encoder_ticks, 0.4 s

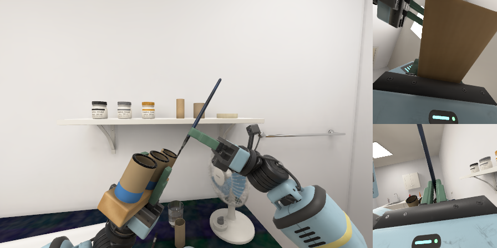R joints 99 22 -37 89 -32 37 -60, 564 -18 1265, 0 87 49, 100 0 -1, 8. L joints 98 35 -68 105 59 55 -42, 502 67 1206, 0 -46 89, 29 85 44, 50. Torso joints 342. Base. Head 0 4. Camera 227 0 1310, 100 0 -7, 0 -100 0
3175,2294,1627,3061,1686,2465,1362,8,3161,2448,1269,3238,2718,2669,1573,50,342,0,0,2048,2049,2093

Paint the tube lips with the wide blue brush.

3174,2294,1624,3067,1679,2458,1364,0,3165,2445,1268,3235,2715,2673,1579,40,343,0,0,2048,2048,2093
